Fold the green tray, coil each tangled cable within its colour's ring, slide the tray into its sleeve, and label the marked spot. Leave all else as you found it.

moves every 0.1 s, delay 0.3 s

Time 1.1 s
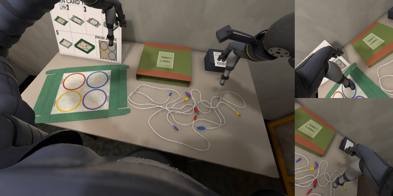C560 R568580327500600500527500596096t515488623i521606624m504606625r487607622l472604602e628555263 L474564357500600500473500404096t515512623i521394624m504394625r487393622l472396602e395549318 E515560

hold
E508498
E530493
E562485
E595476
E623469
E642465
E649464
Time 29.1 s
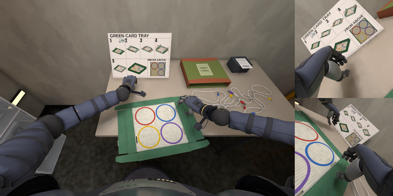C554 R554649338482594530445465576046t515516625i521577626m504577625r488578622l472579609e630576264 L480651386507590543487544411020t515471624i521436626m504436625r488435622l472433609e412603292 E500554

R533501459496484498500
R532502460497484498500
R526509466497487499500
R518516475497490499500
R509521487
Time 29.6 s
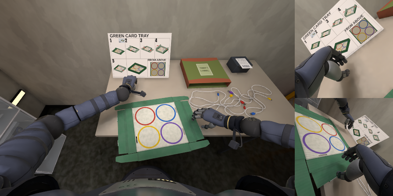C554 R571650315479596518424472558046t515516625i521577626m504577625r488578622l472579609e637561248 L480651386507590543487544411020t515471624i521436626m504436625r488435622l472433609e412603292 E500554

R500522496 L500500501
R492515498500499500500
R486507498
R483502497
R481501495
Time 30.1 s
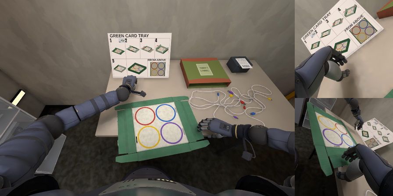C554 R575659306477597513417474549046t515516625i521577626m504577625r488578622l472579609e638561246 L480651386507590543487544411020t515471624i521436626m504436625r488435622l472433609e412603292 E500554

R481501495
R480501495
R480501495
R480501495
R481500496
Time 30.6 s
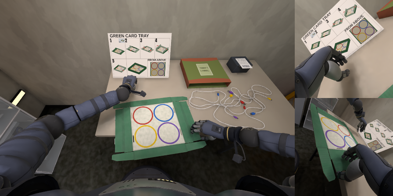C554 R567660304478597513417474549047t515516625i521577626m504577625r488578622l472579609e637563248 L480651386507590543487544411020t515471624i521436626m504436625r488435622l472433609e412603292 E500554

R483500496
R489500497
Rt500501499
hold
hold
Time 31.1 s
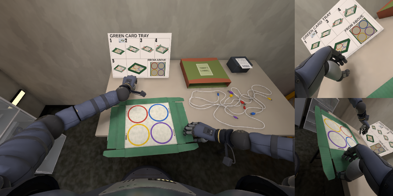C554 R557660302478597513417474549046t515516625i521577626m504577625r488578622l472579609e636567250 L480651386507590543487544411020t515471624i521436626m504436625r488435622l472433609e412603292 E500554

R493500498
R486500495t500500501
R483500493
R484500494
R490500496
hold
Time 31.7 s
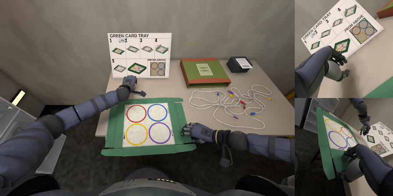C554 R553660300478597513417474549046t515516624i521577626m504577625r488578622l472579609e635569251 L480651386507590543487544411020t515471624i521436626m504436625r488435622l472433609e412603292 E500554

hold
R501495500 L501495495499503501500t500504501i500495500m500495500r500496500l500495500
R502490500 L502490490498507502500t500513501i500487500m500487500r500487500l500487500
R502485500 L502492487498510503500t500520500i500479500m500479500r500484500l499479500
R500482499500501500500 L503498484497512503500t500525500i500475500m500477500r500478500l500479498
